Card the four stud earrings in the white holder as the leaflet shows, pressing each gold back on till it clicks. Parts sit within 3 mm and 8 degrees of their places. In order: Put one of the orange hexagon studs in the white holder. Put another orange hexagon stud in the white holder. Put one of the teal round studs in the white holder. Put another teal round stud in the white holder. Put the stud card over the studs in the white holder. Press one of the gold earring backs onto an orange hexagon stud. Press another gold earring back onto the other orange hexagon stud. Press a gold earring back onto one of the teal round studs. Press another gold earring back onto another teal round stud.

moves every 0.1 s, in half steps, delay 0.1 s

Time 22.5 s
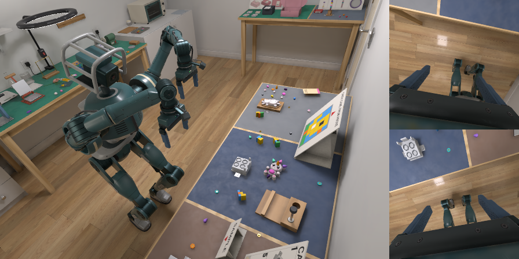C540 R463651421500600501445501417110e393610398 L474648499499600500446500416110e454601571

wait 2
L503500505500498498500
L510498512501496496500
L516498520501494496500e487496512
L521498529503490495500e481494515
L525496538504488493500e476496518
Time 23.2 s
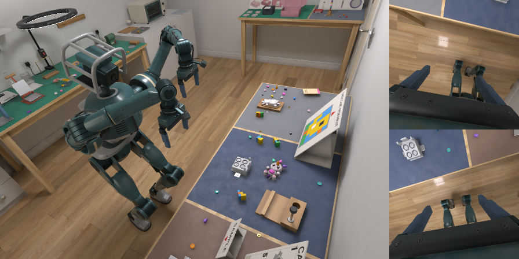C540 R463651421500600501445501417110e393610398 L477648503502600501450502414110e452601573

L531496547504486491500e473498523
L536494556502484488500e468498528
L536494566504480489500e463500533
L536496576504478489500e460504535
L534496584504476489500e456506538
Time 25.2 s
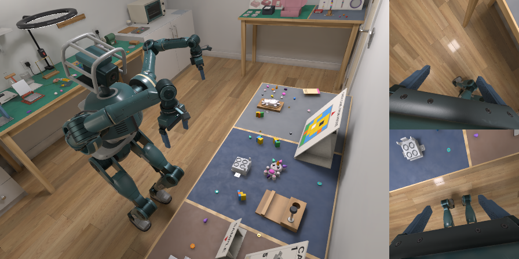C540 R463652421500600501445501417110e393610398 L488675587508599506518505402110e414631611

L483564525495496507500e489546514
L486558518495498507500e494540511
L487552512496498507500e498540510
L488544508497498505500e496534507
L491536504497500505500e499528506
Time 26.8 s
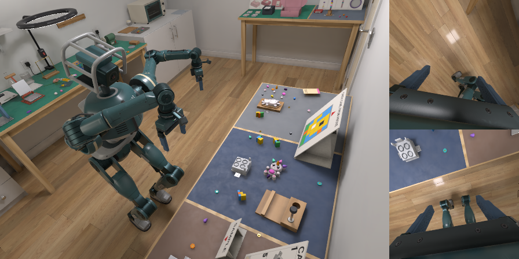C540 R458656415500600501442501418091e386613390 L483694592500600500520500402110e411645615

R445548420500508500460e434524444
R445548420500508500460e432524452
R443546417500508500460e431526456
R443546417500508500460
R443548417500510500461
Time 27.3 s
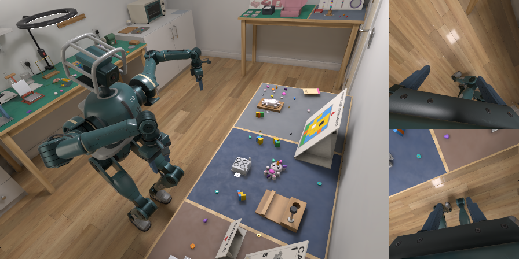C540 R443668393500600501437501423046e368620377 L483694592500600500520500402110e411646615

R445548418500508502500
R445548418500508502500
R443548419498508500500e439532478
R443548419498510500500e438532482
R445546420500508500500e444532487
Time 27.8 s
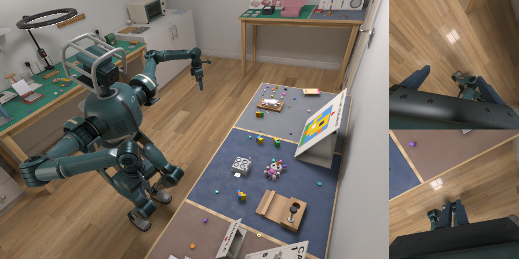C540 R428681372500600500431500428012e351630369 L483694592500600500520500402110e411646615

R445550418500508500500
R447546418498508500500
R453540429498508502500
R462532446500506502500
R478518469
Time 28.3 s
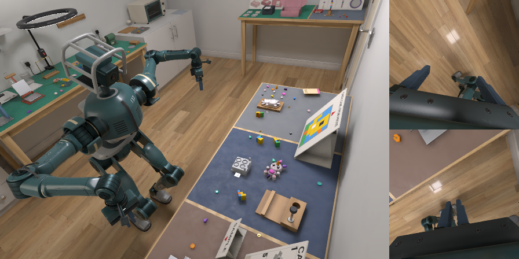C540 R414693352500600500426500433012e340638367 L483694592500600500520500402110e411646615

R492506488
hold
hold
hold
hold
B503502499
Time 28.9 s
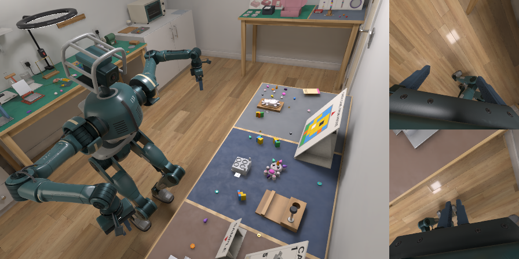C540 R412694350500600500425500433012e339639367 L483694592500600500520500402110e411646615

B507506497
B513512495
B519517493
B524521491
B528524489
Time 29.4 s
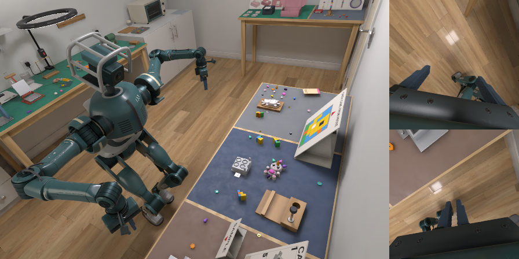C540 R419694350500600500424500435012e347639369 L495694591500600500518500402110e423646615

B533528487
B537531485
B539534484
B541536484
L500500500 B544537483
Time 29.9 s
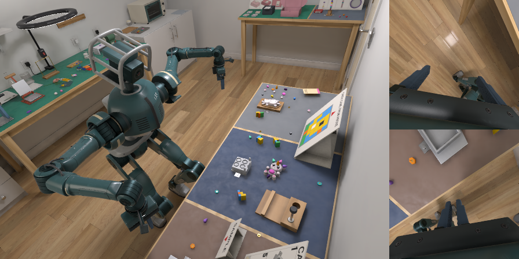C540 R436694351500600500421500439012e365639374 L524694588500600500513500401110e454646615

B545538483
B545538483
B545538483
B544537483
B542536483
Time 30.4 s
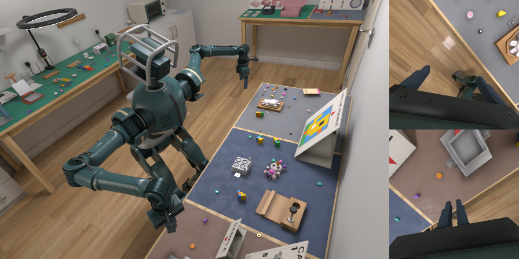C540 R458694350500600500417500444012e388639377 L560694581500600500507500400110e492646613

B539534484
B536531486
B533528487
B529524489
B524520491
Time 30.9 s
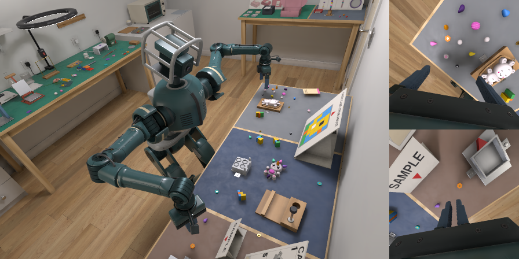C540 R474694349500600500414500448012e406639379 L588694574500600500502500400110e522646609

B518516493
B513512494
B507507497
hold
hold
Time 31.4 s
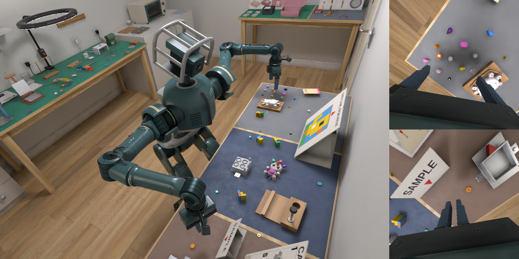C540 R480694348500600500414500450012e412639380 L597694571500600500500500400110e532646608

hold
hold
R475506481 L512506531500500500460
R452514462500502500500 L521514559500502500460
R449528459 L522528564500502500460
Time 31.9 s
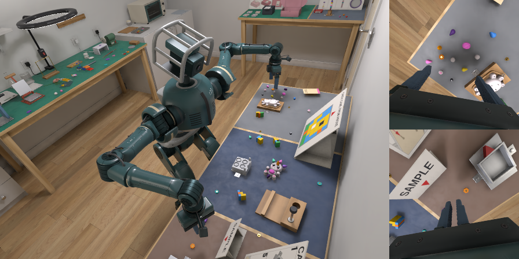C540 R475695344500600500413500450012e409640380 L599695577500600500500500400096e531646608

R462536468 L519538549500502500460
R479528482 L511528529500500500460
L502510511500500500460
L500500502502500500460
R500500500 L500500500502500500460
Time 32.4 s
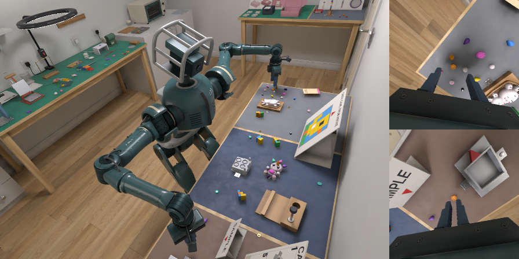C540 R469701340500600500413500451012e407643381 L602701584500600500499500400051e530646608

L500500498500500500461
L500500500
hold
hold
hold
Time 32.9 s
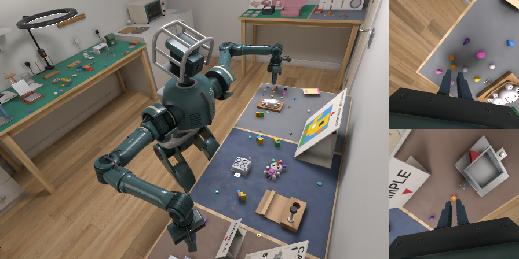C540 R469701340500600500413500451012e407643381 L602701584500600500499500400012e531646608

R502520500 L502520500
R502540502 L504540503
R502548502 L505548503
R500540502 L504540503
R500530500500500498500 L502530502e504512501
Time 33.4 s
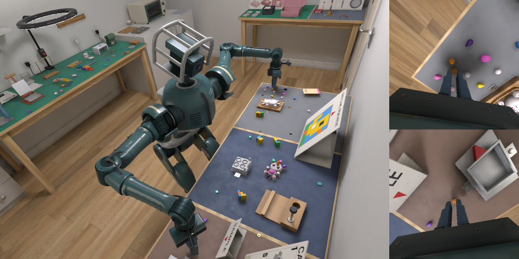C540 R470709341499600500413499451012e407645380 L603709585499600500499500400012e531647608

R500522500 L502520500
L500512500
hold
R500502500500500500488 L498502500500500500488
hold
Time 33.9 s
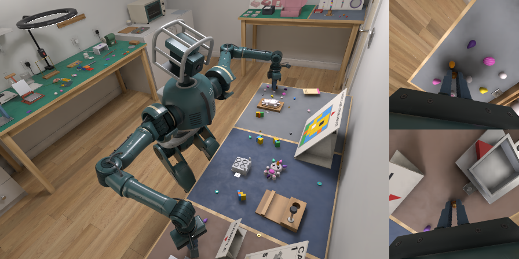C540 R470711340500600500413500451011e407646380 L603712585500600500499500400009e532648608

hold
hold
hold
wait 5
R500472502 L498466498
R501440506 L496430489
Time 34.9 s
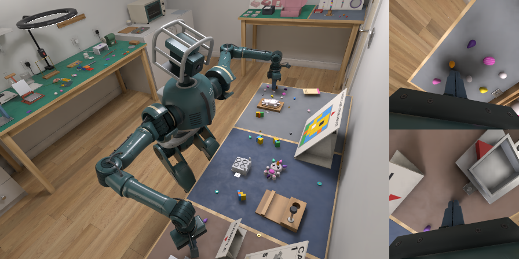C540 R470710341500600500413500450000e406646380 L603710585500600500499500400000e531648608

R507420524500498500500e492474509 L485414464500506500500
R515426548500494500500 L474426438500512500500
R523448570500490502500 L464454415500518500500
R528474587500486500500 L457480400500522500500
R530492596500486500500 L454496393502524500500e523504496
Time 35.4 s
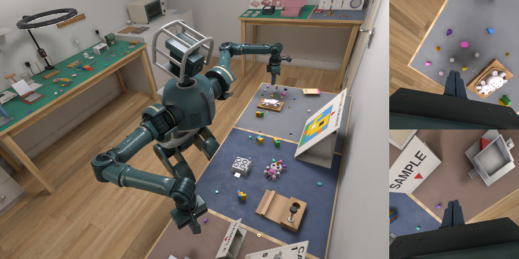C540 R474695354500600500417500445000e404642382 L595694568500600500487500401000e532646608

R530498598500486500500 L454500391500524500500e536508493
R532500598502486500500 L454500391500522500500e547506489
R532500596502486500500 L454500391498522502500e561506481
R530502596502486500500 L454502391498522502500e572510476
R530500596500486500500 L454502391498522502500e586516466
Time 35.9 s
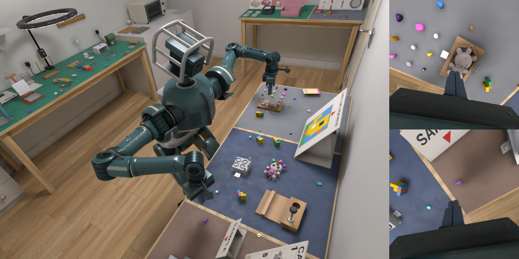C540 R482694379500600499424500435000e407638381 L583694540500600500467500406000e545647604

R525500580502488500500 L456500393500522500500e599520454
R520500563502490500500 L456500391500524500500e610524438
R511502535502494498500 L455502389500524500500e618532417
R504502513 L454500391498522502500
L454500393498522502500
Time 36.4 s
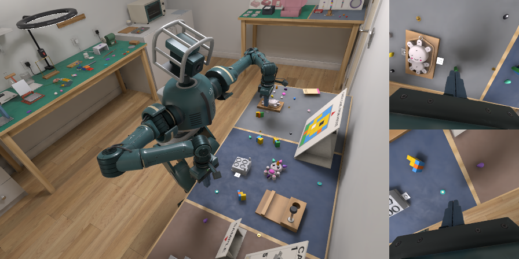C540 R487694393500600500429500430000e413635380 L571694512500600500449500414000e574655585

L452500393500522500500
L452500391500522500500e583534347
L452500391498522502500e560510353
L452500393498522502500e541488363
L450500394498522500500e527464365
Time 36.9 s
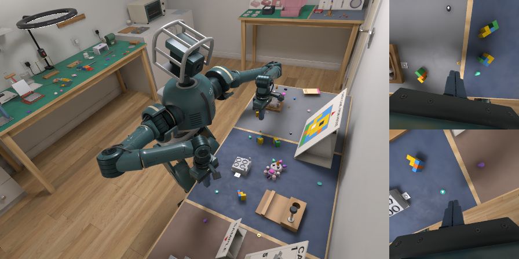C540 R487694393500600500429500430000e413635380 L559694484500600500433500426000e593660548

L448500394500524500500e514460370
R500500500 L447500396500524500500e501474370
L448500394498522502500e489492371
L448500394498522502500e479480382
L448500394498522502500e469470388
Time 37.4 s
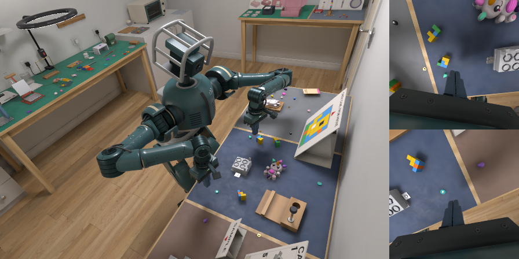C540 R487694393500600500429500430000e413635380 L545694457500600501419500441000e592653513

L449498396498524500500e462474395
L447500396498524500500e454490395
L449506398500522502500e450500404
L456516412500520502500e452506421
L469524431498516502500e464510446
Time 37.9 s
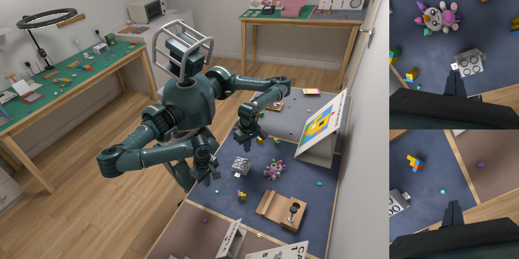C540 R487694393500600500429500430000e413635380 L531696431500600501409501458000e580650488

L483518460
L497508485498504500500
hold
hold
hold
hold
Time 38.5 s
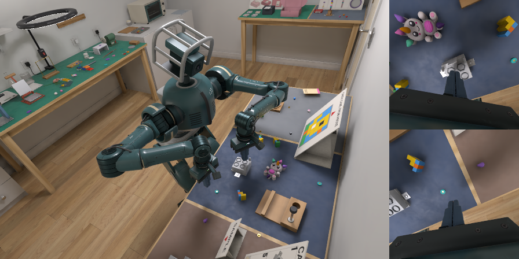C540 R487694393500600500429500430000e413635380 L529698426500600500408500462000e577651484

hold
L503504505500506502500
L505508507500512502500
L505516507500512500500
L503522505
L502524502
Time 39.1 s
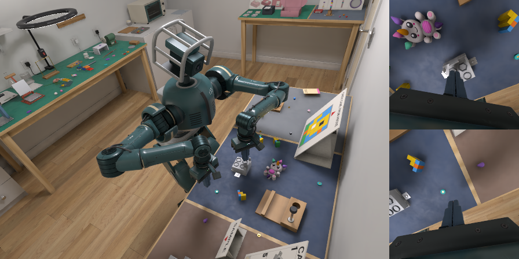C540 R487694393500600500429500430000e413635380 L530701428500600500405500468000e578653485

L502520500
L500514500
L500508500
L500504500
L500502498500502500500
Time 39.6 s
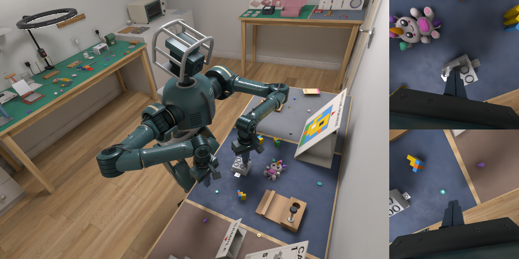C540 R487694393500600500429500430000e413635380 L530704428500600500405500468000e579655485

hold
L500500500500500500500
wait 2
L500500500500500500510
L500500498500500500508
hold
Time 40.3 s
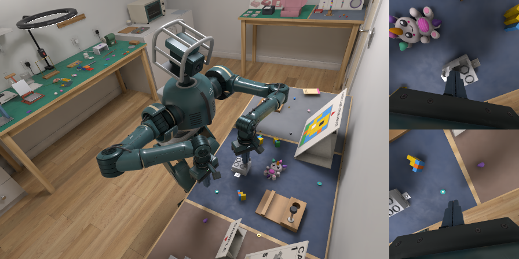C540 R487694393500600500429500430000e413635380 L530704428500600500405500468007e579655485

L500500500
L500494500
L506466499
R505500503 L518440493498498500500
R528500522500498500500 L549446479495488497500
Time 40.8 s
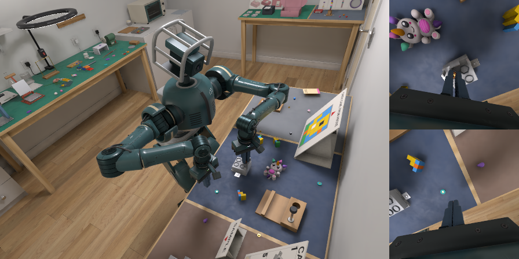C540 R487694393500600500429500430000e413635380 L531700427500600500405500468006e579652486

R555500542 L583472463491476492506
R577500556500496500500 L602490457489470492500e512486521
R586500562500496500500e610464501 L605496454489470492500
R587500564500496500500e612462510 L605498454489470492500
R589500565500496500500e613468516 L607500454490472490500
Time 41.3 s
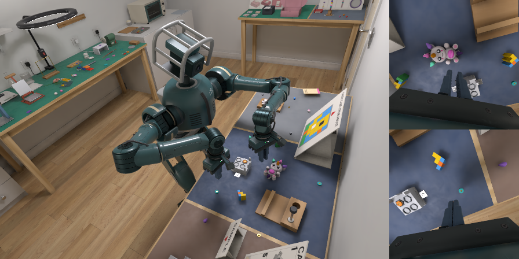C540 R504694405500600500431500428000e437626380 L554694417507600493414502448012e581649489

R589504565e610480522 L607502454488472489500
R586508562500496498500 L605500454488472489500
R571516553 L605498454487470491500
R553522541 L605502456489470492500
R530518522500498500500 L603510455490470490500
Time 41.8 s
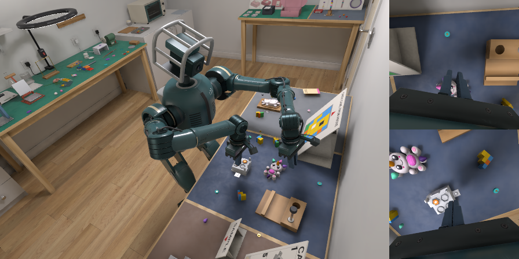C540 R525696420500600500433500426000e462625386 L581694405517598487431502428012e579649486

L596518456488472489500
L581532463489474492500
L558540475491480492500
L529530485495488495500
R500500500 L511512494
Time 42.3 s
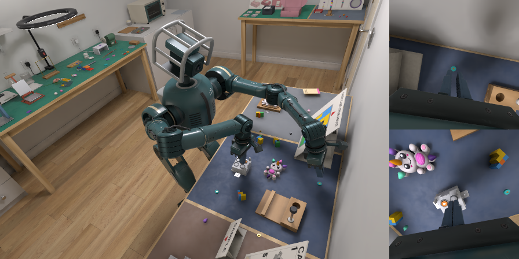C540 R527698422500600500434499425000e464625386 L602701397527595484449500414012e573653479

hold
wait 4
L498500500
hold
hold
hold
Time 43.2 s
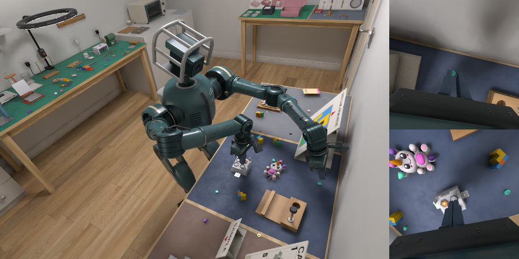C540 R527698422500600500434500425000e464625386 L602701396528595484449500414012e573653479

R502510498502498500500 L498518498
R505522497 L498536498
R505524497500498500500 L498544498e500516502
R502518498 L500534498e500510502
R500512500 L500526500
R498510500 L500520500
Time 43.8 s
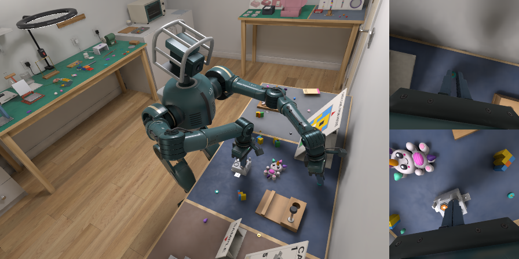C540 R528703421500600500435500424000e465628385 L602709396528595483449500414012e573657479

R500506500 L500510500
hold
L500500500
L500500500500500498488
hold
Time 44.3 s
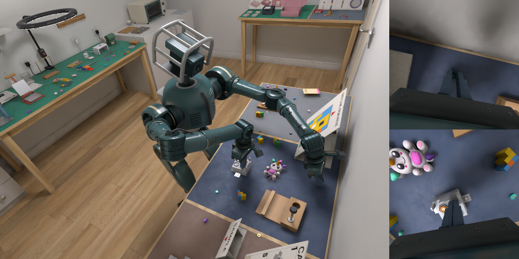C540 R528704421500600500435500424000e465628385 L602711396528595483449500414012e573658479

L500500500500500500500
hold
hold
hold
R500498500500500498510
R500498500500500498508
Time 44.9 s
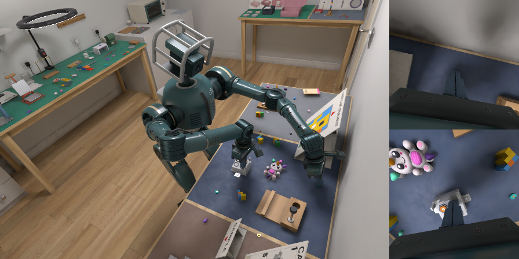C540 R528704421500600500435500424000e465628385 L602711396528595484449500414000e573658479

R500500500
hold
R496484497 L500482500
R489452492e479474504 L496448501
R470442476500502500500 L480422508500502500500
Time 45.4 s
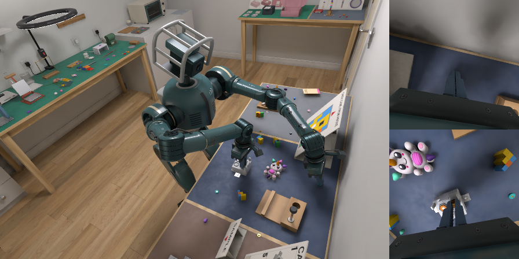C540 R527699420501600500435500424006e463626385 L602707396528595484449500414000e573655479

R444462454500504500500 L453420521500504500500
R423486438500506502506 L428440533500508500500
R416498430500506502500 L413468540500508500500e532476545
R416504430500506500500 L404490544500510500500
R418516433500506500500e397526486 L399500547502510500500
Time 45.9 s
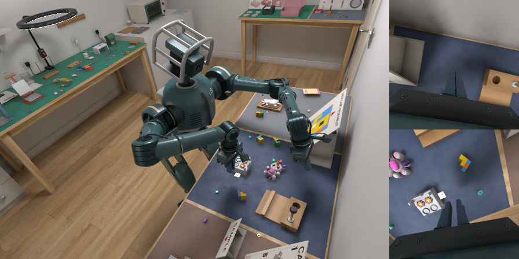C540 R509694406501600500431501427012e439627379 L584694404527594481444500417000e580648488

R428530441500506502500e414528491 L395502546502510500500
R448540455e440528494 L397502547502508500500
R469538473500502502500 L397502545500508502500
R486520487 L397502545500510502500
L395502546502510502500
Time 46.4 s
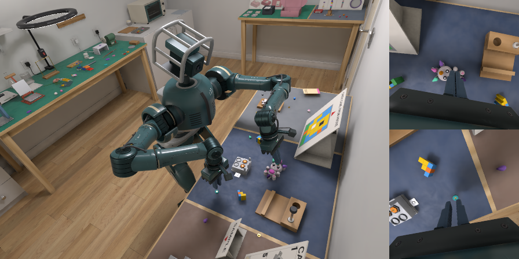C540 R496702396500600500429500430012e424634378 L557694416526594479437500422000e582648492

L397502547502510500500e489494484
L395504544502510500500e486492479
L397504545500510500500e481490474
L406510542500508502500e476498469
L424518534502506502500e479504471
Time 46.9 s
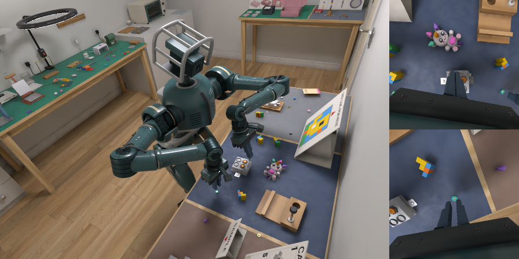C540 R496702396500600500429500430012e425634378 L531694428524594477431500428000e578646486

L449520522502506500500
L476512509
hold
hold
hold
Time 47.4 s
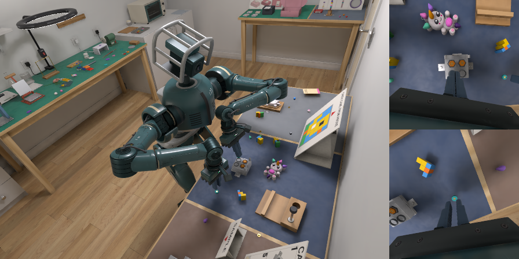C540 R496702396500600500429500430012e425634378 L524697431523594477429500430000e576647483

hold
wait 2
R500518500 L500514502
R500534500 L499528504
R500540500 L501530504
R500534500 L502520502
